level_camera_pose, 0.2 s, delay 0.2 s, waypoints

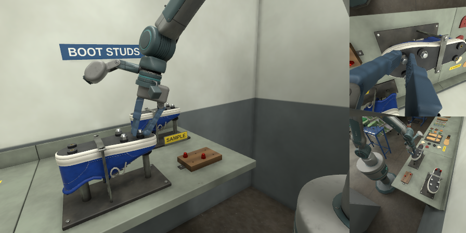R -121 164 496, -32 95 -4, -94 -32 -12, 15. Camera 353, -2 25 97, 100 7 0
R470541374468595496406468488015

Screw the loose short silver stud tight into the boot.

R470541375473595518420468551009
